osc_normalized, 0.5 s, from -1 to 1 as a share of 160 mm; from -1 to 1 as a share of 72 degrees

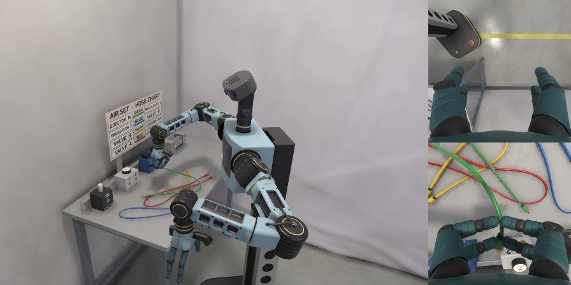R 418 -338 148, 0 -1 -100, 61 79 -1, 0, tips 19 -8 107, 19 8 107, -19 11 107, -19 -11 106. L 318 411 239, 0 0 -100, 50 87 0, 112, tips 19 66 131, 19 -66 131, -19 -66 131, -19 66 131. Base. Camera 351 1093 971, -15 -90 -42, -99 14 4

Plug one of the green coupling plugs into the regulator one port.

[0.315, 0.164, -0.443, -0.004, -0.005, 0.099, 1.00, 0.000, -0.008, 0.006, 0.000, 0.004, 0.012, 0.000, 0.008, 0.015, 0.000, -0.005, 0.011, 0.000, 0.002, -0.001, 0.000, 0.000, 0.000, -1.00, 0.000, 0.000, 0.000, 0.000, 0.000, 0.000, 0.000, 0.000, 0.000, 0.000, 0.000, 0.000, 0.000, 0.000, 0.000]
